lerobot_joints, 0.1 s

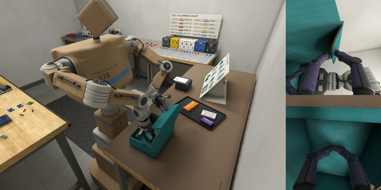R joints 90 3 -120 84 -53 -5 -11, 414 -72 17, 15 10 -98, -99 -4 -15, 0, tips 0 -6 145, 0 4 145. L joints 56 25 -120 103 67 -21 -142, 458 21 197, 78 -61 10, -13 0 99, 0, tips 0 9 145, 0 -4 146. Torso joints 566. Base. Camera 751 -546 719, -52 66 -55, 80 59 -5
{"right_j1.pos": 90.4, "right_j2.pos": 2.9, "right_j3.pos": -119.5, "right_j4.pos": 83.7, "right_j5.pos": -53.5, "right_j6.pos": -4.8, "right_j7.pos": -11.5, "right_grip.pos": 0, "right_thumb_x.pos": 0.0, "right_thumb_y.pos": -6.1, "right_thumb_z.pos": 145.0, "right_index_x.pos": 0.0, "right_index_y.pos": 3.5, "right_index_z.pos": 144.5, "left_j1.pos": 55.9, "left_j2.pos": 25.3, "left_j3.pos": -119.5, "left_j4.pos": 103.2, "left_j5.pos": 66.9, "left_j6.pos": -21.3, "left_j7.pos": -141.8, "left_grip.pos": 0, "left_thumb_x.pos": 0.0, "left_thumb_y.pos": 8.6, "left_thumb_z.pos": 144.8, "left_index_x.pos": 0.0, "left_index_y.pos": -4.4, "left_index_z.pos": 146.4, "t1.pos": 566.0, "forward.pos": 0.0, "left.pos": 0.0, "turn_left.pos": 0.0}

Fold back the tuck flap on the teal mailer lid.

{"right_j1.pos": 89.6, "right_j2.pos": 2.8, "right_j3.pos": -120.0, "right_j4.pos": 83.0, "right_j5.pos": -53.2, "right_j6.pos": -4.5, "right_j7.pos": -11.9, "right_grip.pos": 0, "right_thumb_x.pos": 0.0, "right_thumb_y.pos": 21.8, "right_thumb_z.pos": 127.0, "right_index_x.pos": 0.0, "right_index_y.pos": -34.0, "right_index_z.pos": 116.2, "left_j1.pos": 55.7, "left_j2.pos": 25.4, "left_j3.pos": -119.6, "left_j4.pos": 103.2, "left_j5.pos": 66.9, "left_j6.pos": -21.7, "left_j7.pos": -141.8, "left_grip.pos": 0, "left_thumb_x.pos": 0.0, "left_thumb_y.pos": -18.6, "left_thumb_z.pos": 128.2, "left_index_x.pos": 0.0, "left_index_y.pos": 35.7, "left_index_z.pos": 114.1, "t1.pos": 565.5, "forward.pos": 0.1, "left.pos": 0.0, "turn_left.pos": 0.0}
